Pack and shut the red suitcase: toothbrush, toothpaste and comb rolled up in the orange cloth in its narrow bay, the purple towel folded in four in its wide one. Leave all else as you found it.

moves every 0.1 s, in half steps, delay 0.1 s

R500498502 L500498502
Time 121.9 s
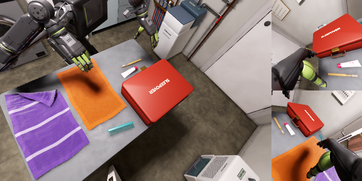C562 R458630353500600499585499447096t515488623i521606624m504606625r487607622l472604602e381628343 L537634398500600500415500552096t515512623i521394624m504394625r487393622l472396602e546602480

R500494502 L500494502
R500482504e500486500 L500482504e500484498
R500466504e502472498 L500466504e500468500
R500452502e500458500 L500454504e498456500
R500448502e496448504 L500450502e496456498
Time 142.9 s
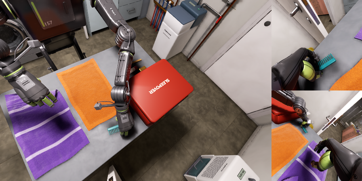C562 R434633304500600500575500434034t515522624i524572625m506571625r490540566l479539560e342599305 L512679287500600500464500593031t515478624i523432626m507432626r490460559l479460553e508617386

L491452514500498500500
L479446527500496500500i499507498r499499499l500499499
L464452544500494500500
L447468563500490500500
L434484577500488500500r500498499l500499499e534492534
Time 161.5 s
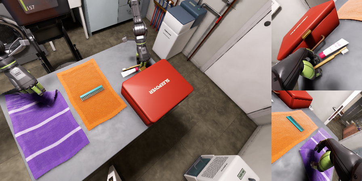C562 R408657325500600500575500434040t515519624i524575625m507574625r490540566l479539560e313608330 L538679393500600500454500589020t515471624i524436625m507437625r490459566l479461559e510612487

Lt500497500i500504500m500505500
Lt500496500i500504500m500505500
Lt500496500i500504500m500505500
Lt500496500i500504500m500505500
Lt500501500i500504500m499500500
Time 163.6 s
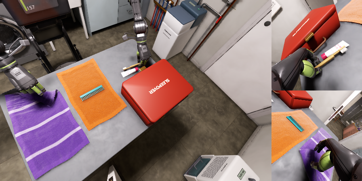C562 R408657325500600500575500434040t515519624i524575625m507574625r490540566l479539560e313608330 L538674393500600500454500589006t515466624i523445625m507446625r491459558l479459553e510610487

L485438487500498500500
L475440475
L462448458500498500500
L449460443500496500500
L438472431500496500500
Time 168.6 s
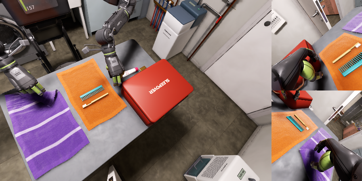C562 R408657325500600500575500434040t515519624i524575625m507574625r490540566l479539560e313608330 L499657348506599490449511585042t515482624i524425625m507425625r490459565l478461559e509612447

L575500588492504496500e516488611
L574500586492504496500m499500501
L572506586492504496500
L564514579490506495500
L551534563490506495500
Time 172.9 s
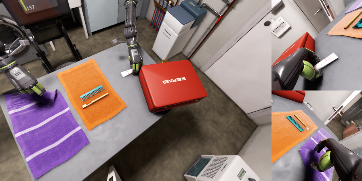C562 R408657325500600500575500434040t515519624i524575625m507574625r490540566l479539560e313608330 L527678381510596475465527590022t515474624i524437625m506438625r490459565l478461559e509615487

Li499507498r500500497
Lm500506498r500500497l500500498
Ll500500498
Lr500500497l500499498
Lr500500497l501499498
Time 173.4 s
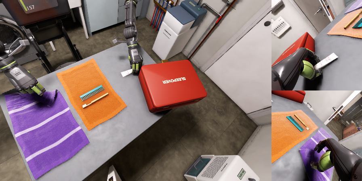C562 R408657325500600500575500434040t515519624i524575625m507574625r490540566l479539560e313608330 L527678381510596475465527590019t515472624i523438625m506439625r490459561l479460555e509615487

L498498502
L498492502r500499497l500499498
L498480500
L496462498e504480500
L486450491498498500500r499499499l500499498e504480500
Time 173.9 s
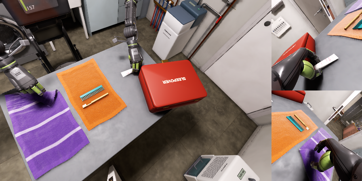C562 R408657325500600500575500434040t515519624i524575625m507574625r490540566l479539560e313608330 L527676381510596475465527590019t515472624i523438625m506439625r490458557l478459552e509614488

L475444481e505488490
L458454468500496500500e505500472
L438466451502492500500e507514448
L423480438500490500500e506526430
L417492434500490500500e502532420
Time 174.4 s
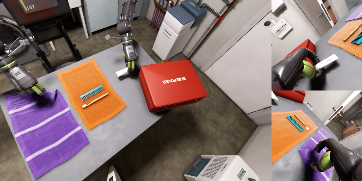C562 R408657325500600500575500434040t515519624i524575625m507574625r490540566l479539560e313607330 L516665372511596475461527588019t515473624i523439625m506439625r490458556l478458551e510612482

L417496436500492500500e497530412
L415496433500492500500e491530405
L417496434500492498500e485528401
L417496434500492498500e477526399
L417498436498492500500e469524400
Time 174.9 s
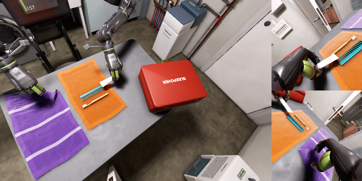C562 R408657325500600500575500434040t515519624i524575625m507574625r490540566l479539560e313608330 L494664353514596476454527584019t515473624i523438625m506439625r490458556l478458551e509621459

L415500435498492500500e459522398
L425508440500490500500e455522408
L435518449500490500500e452524421
L454530466500494500500e461524446
L477536483500496500500
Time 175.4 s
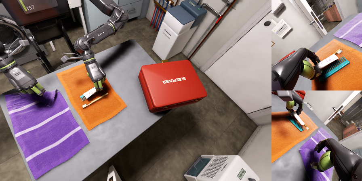C562 R407657325500600500575500434040t515519624i524575625m507574625r490540566l479539560e313608330 L474667337515596477447527580019t515473624i523438625m506439625r490458556l478458551e499627433

L492534496
L498524502
L500510502
L502502502
hold
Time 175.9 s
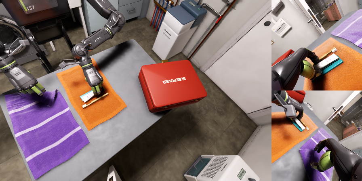C562 R407657325500600500575500434040t515519624i524575625m507574625r490540566l479539560e313608330 L473674335516596478446527580019t515473624i523439625m506439625r490458556l478458551e495631430

hold
hold
R514498495500498500500t500504500i500498500m500499500 L500496504t500494499i500502499m500502499
R533500484500496500500t501509498i500496499m500496499r500500498l500500499 L500494504t499500500i500501500m500501500
R558502467500494500500t500504500i500498500m500499500r500501500l501500500 Lt500502500i500498500m500498500
R574504456498492500500t500499500m500499500r500500501 Lt500504500i500496500m500496500
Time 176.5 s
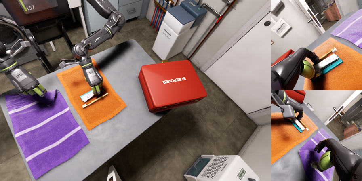C562 R410657323500600500576500435036t515523624i524573625m507573625r490540566l479539559e316609329 L472674335516596478446527580020t515473625i524438625m506439625r490458556l478458551e495631430

R583506450498490500500r500500501l500500501 Lt500509500i500488500m500486500r500501502l500501501
R585506450498490500500 L500494502r501503503l501503503
R585504450498490498500e581504484 L500488502t500504500m500491500r500501506l501502506
R587504448498490498500e581502488 L500478502m500498500r500501504l500501503
R585504448498490500500e585502492 L500464502r500500503l500500502
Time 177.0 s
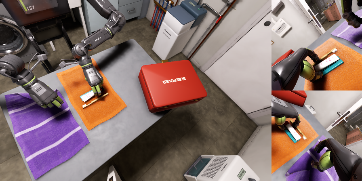C562 R432660310500600500581501442036t515522624i524572625m507572625r490540566l478539560e336612323 L473673335516596478446527580041t515482625i524427625m507425626r490460559l479460554e495631430

R587506448498490500500 L504452500502502502500r500500502l500500502
R587504448498490498500 L519450489508504504500r500500502
R585504448498490498500 L537456476512504507500r500500502
R581508450498490498500 L554474461514506509500r500500502l500500502e503462482
R575512454498490500500 L569490450514508509500r500500502e497464476
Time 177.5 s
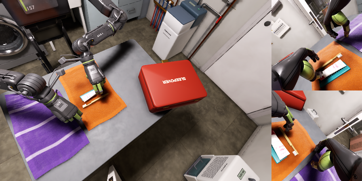C562 R455662295500600501587501450036t515522624i524572625m507572625r490540566l478539560e359613323 L477662332513598482447522582041t515481625i524426625m507426626r490460564l478460557e497624428

R554512469498492500500 L577498446514506509500r500500502
R531510484 L577502444514506509500
R510506493 L573506448514506509500
R500500498498500498500 L565510451514506509500l501501501
R498498502 L548510464508506504500
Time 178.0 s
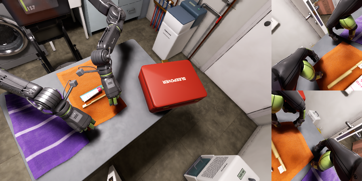C562 R467666288499600501589501455036t515522624i524572625m507572625r490540566l478539560e376613328 L496663318503600495451505587041t515481625i524426625m507426626r490460566l478460559e493616419

L527512481504504502500
L512508495
hold
hold
hold
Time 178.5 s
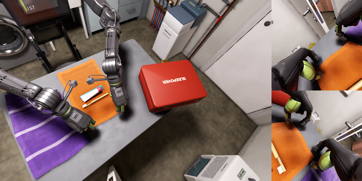C562 R467666288500600500589500455036t515522624i524572625m507572625r490540566l478539560e376614328 L503665313500600500453500588041t515481625i524426625m507426626r490460566l479461560e486614412

hold
hold
L498500504
hold
hold
hold
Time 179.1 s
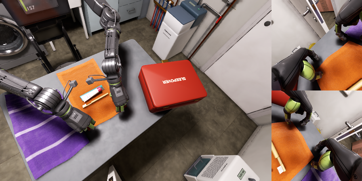C562 R467666288500600500589500455036t515522624i524572625m507572625r490540566l478539560e376614328 L503666313500600500453500588041t515481625i524426625m507426626r490460566l479461560e486615412

R502504506 L505504512500498500500t500496500i500501500m500502500
R503514510500498500500 L513510523t501491499i500504500m500504499r500500498l500500499
R507526516 L520520533500498500500t500496499i500502500m500502499r500500499
R511532519500496500500 L524528537500496500500t500501500r500499500l500499500
R509534517 L521534529m500499500r500500501l500500501
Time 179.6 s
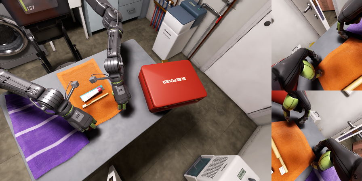C562 R469670289500600500590500456036t515522624i524572625m507572625r490540566l478539560e376615328 L506669318500600500452500587032t515475624i524429625m506429625r490460565l479461559e489617415

R503532512 L509534517
R500530506 L502534508
R498528502 L500530504
R498518502 L498524502e492504494
R498512502 L498514502
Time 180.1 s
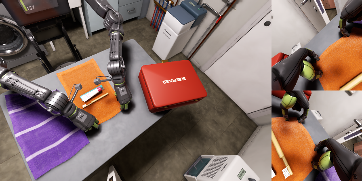C562 R470678291500600500590500457036t515521624i524572625m507572625r490540566l478539560e378620331 L509679321500600500451500587036t515479624i524428625m507428625r490460566l479461560e490622419

hold
Rm500501501 Lm500500501
hold
hold
R498512502 L498510502t501500500
L498514502i500499500
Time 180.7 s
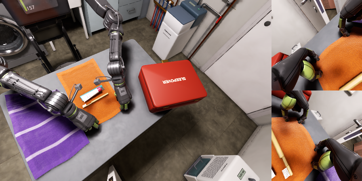C562 R470678291500600500590500457036t515521624i524572625m506572625r490540566l478539560e379620331 L509679321500600500451500587036t515479624i523428625m506428625r490460566l479461560e490621418

Ri500501500 Lm500499500
Li501499500
Rm500502501
Ri501502501 Li501498501m500498501
R496514504t500505501i500497501m500496501 Lt501495501i500503501m500504501
R494514504t500505500i500496500 L498512506t501495500i500504500
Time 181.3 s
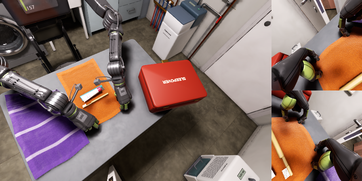C562 R470678291500600500590500457036t515521624i524572625m506572625r490540566l478539560e380620331 L509679321500600500451501587036t514479624i524428625m506428625r490460566l479461560e490621418

R492514506i500494500m500495500 L496514508i500505500m500505500
R490516505t501507499i500493499m500494499e492500498 L496514508t501493500i500506500m500506500
R490516503t501506500m500494500 L495514510t501494500i500505500m500506500
R490514503i500494500 L495514510i500506500m500505500
R488514505t501505500i500495500m500495500 L497514510t501493500i500506500m500506500
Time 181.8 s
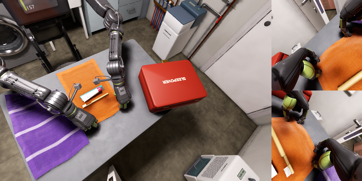C562 R469678292501600500590499457025t514525625i524565625m507565626r490540566l478539560e378620330 L508679321500600499451501587024t514474625i524435626m507435626r490460566l479461560e490621419

R488516505t501499500i500495500m500494500 L497514512i500506500m500506500
R488516503i500493500m500494500 L497514512t502494500i500507500m499506500
R486516503m499494500 L499514512t502493499i500507499m499506499
R484516503i499493499m499499499 L499514514t502493499i499508499m499506499
R484516503i499492499 L499514514t502493499i499508499m500506499
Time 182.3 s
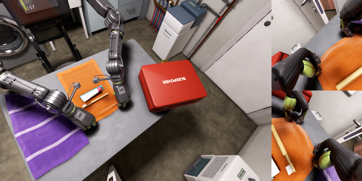C562 R468678293502600500590498457018t514527624i524559626m507560626r490540566l478539560e376620330 L507679322500600499451501587010t514467625i525442626m506443625r490460566l479461560e492622420

R484516503t501501500i499495499m500498499 L499514514t501495500m500505500
R482516503t501510498i498492497m500493498r500500499l500500499 L499514514t501495500i499502499m500505500
R482516503t502519495i497488495m500489496r500500497l501500497 L499514514t501494500m500505500
Rt503525491i496484493m499487494 Lt501493499m500501499
R486512499t502519493m499490496r500500497 L501514512t501496499i499505499m500503499
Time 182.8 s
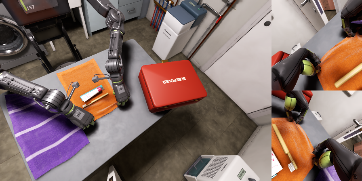C562 R467678293502600500590498457004t516537622i524557626m506554623r490540564l479539558e374620329 L506679323500600498451501587004t514463625i524443626m507446627r490460566l479461560e493622422

R488502499i496485494r500500497l501500497 L501502510t502487495i498510497m499508496r500500499l500500499
R488490497t502517493 L503490510t503478491i497515495m498513494r500500497l501500497
R490480497t502518493i497485495m499490496r500500497 L504480508t504472487i496516493m498516492
R492474500t503519492r500500497l500500498 L504474508t504472488r500500497
R492474500i498485494m500489495l500500498 L502476506r500500497l501499497
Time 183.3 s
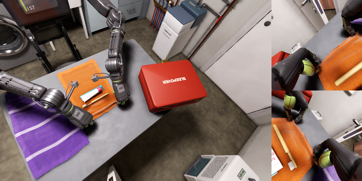C562 R466676293501600500590500457002t515537623i523554625m505553624r490540560l479539555e373619328 L506677324500600500451500587000t514462625i524446626m505447626r490460564l479461557e494621422

R494480500t503521492i497485495r500501497l500500498 L504478506
R494488498i497485494m500489494l500501498 Lr500500497
Rt502522491m498489494 Lr500500497l500500498
Rt502523491i496484494m498488495r499501499 Ll500500498
Rm499488494l500501499 Lr500499497l500500498
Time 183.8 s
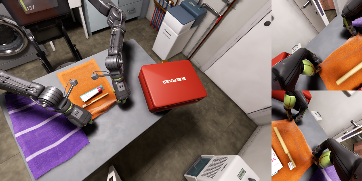C562 R466673293500600500590500457001t516536623i525552626m506552625r491541557l479540552e372618328 L506674324500600500451500587000t514462625i524445626m504448626r490460559l479460554e494620423

Rr499501499 Ll500499498
Rt503526490i497483493m498488494r500502499l500501499 L504496506
Lr499499499
Ll500499499
Rt501528489m496487493 Lr499499499
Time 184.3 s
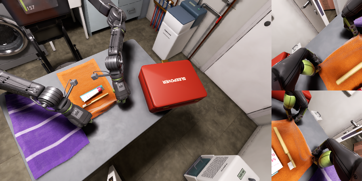C562 R466673293500600500590500457001t517534624i527550625m508551625r490543556l478541551e372618328 L506674324500600500451500587000t514462625i524445626m504448626r490459557l479459552e494620423

R496496500 Lr500498499
R492492504498500500500 L502492508
R485484513498500498500m496486493 L497484516496500498500
R477474525496500494500 L489472527492500496500
R468462536495500490500 L480462539490498493500
R460454546495500488500m497486492 L474454547488498491500
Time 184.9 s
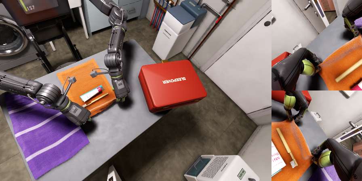C562 R464670296503600499590497457001t517534625i527549625m508550626r490543556l478541551e367617326 L504671326501600497451503587000t514462625i524445626m504447626r490457556l478458551e497620426

R455452550495500486500e429488486 L471452553486500491500
R455458552493500486500 L469456556486500491500
R455462556493500484500 L467460558484498491500e525498553
R453474556493500484500 L465472560482498491500e521502555
R453486556491500482500 L463486562483500489500
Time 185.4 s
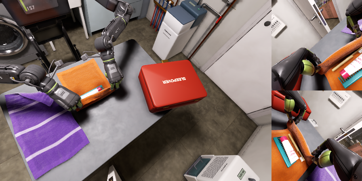C562 R455659309517598492589482458001t517534625i527549625m507550626r490543556l478541551e349616323 L496660338509598484452518586000t514461625i524445626m504447626r490457556l478458551e504620440

R455504554491500480500 L465504560483500487500
R457520548491500480500 L471520555481498487500
R464528540491500482500 L476530547481498489500
R472532531493500486500 L482532537484498491500
R481528521495500488500 L489528525490500493500
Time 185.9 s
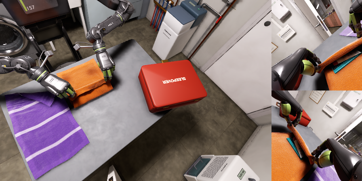C562 R445661322534593484584463460001t517535624i527550625m507550627r490543556l478541551e333625327 L486662351518593467454538581000t514461625i524445626m504447626r490457556l478458551e506627454

R487522513496500492500 L495520516492500496500
R492512508496500496500 L499512510
hold
hold
R496498498500500500500 L502498504
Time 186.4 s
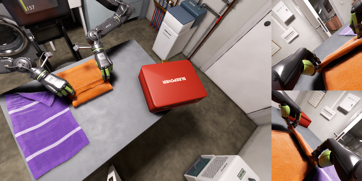C562 R443667325540590481581456462000t517535624i527550625m507551627r490543556l478541551e329630331 L484667355521590462456544579000t514461625i524445626m504447626r490457556l478458551e504632458

hold
hold
hold
R496494500t501525490i493489495m498489492r500500501l500500501 L504494502t503477490i497512495m502511493l500500501
R496492498t500510496i496501499m499502497r500498503l501498502 Lt502493496i499501498m502500497r500502503l501501503
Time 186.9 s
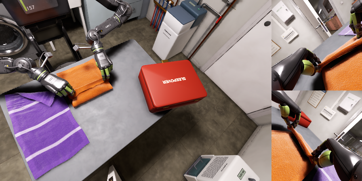C562 R443667325540590482581456462000t517535624i527550625m507551627r490543556l478541551e329630331 L484667355521590462456544579000t514461625i524445626m504447626r490457556l478458551e504632458

Rt499493499i499514500m500517499r500499505l501498505 L504494502t501511500i500487500m502485499r500501505l501502507
Rt499486500i500519500m499519499r500498506l501498507 Lt500518500i500483499m500482499r500502506l500502505
Rt498482501i499520498m498520500l500499506 Lt499520500i499483499m500481500l500501503
Rt499489501i498513499m499510500r500500502 L500496502t499512500i499491500m500491500r500500502l500500502
Rt500496500i499504499m499504500r500500502l500500502 Lt500504500i500498500m500498500r500500502
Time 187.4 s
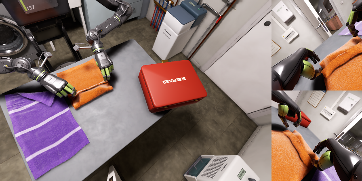C562 R443666325540590481581456461029t515524624i525568626m507569625r490541562l479539557e328630330 L485666355521590462456544578031t515476624i524430625m506430625r490459562l478461557e505632458

R500496502r500500502 Lt500499500r500500502
Rt500501500m500499500r500499503 Lr500500502l500500502
Rr500500502 L500496502t500499500r500500502
Rr500500501
R498496504 L498496504r500501501
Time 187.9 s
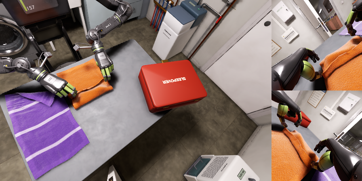C562 R443666325540590481581456462037t515521624i524572625m506573625r490540566l479539559e328630330 L485666355521590462456544578036t515479624i524427625m506428625r490459565l478461559e505632458

R496492508 L493494510
R491490514 L489490515
R485486523 L481484527e504492508
R478484533 L474484541502500500500e505490512
R476486541506504508500 L467488548514504507500
